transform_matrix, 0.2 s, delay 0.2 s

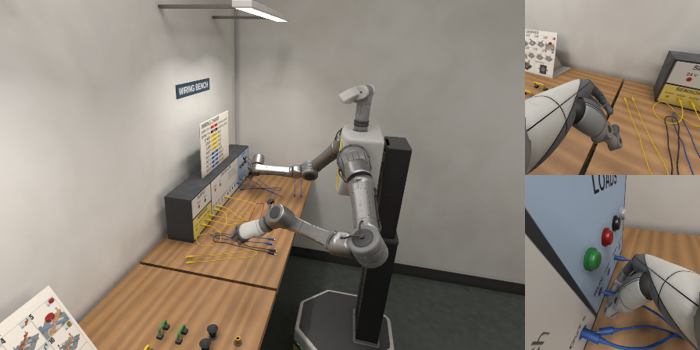R 762 -492 54, 54 16 -83, 2 -99 -17, 0, tips 18 40 122, 19 62 123, 7 48 68, -11 46 61. L 482 397 184, 35 -49 -80, -82 -57 0, 12, tips 16 -31 122, 18 -71 123, 7 -47 80, -11 -43 71. Base. Camera 122 1511 932, 23 -90 -37, -97 -25 2
right matrix: 0.843 0.023 0.537 0.762 -0.073 -0.985 0.156 -0.492 0.532 -0.171 -0.829 0.054; gripper: 0.000; thumb: 0.018 0.040 0.122; index: 0.019 0.062 0.123; middle: 0.007 0.048 0.068; ring: -0.011 0.046 0.061
left matrix: 0.458 -0.818 0.346 0.482 -0.655 -0.575 -0.491 0.397 0.601 -0.002 -0.799 0.184; gripper: 0.012; thumb: 0.016 -0.031 0.122; index: 0.018 -0.071 0.123; middle: 0.007 -0.047 0.080; ring: -0.011 -0.043 0.071
base: 0.000 0.000 0.000

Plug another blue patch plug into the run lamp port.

right matrix: 0.843 0.023 0.537 0.774 -0.072 -0.985 0.156 -0.491 0.533 -0.170 -0.829 0.054; thumb: 0.018 0.060 0.113; index: 0.023 0.043 0.112; ring: -0.011 0.046 0.060
left matrix: 0.459 -0.818 0.346 0.482 -0.655 -0.575 -0.491 0.397 0.601 -0.001 -0.799 0.184; thumb: 0.017 -0.031 0.123; index: 0.018 -0.070 0.124
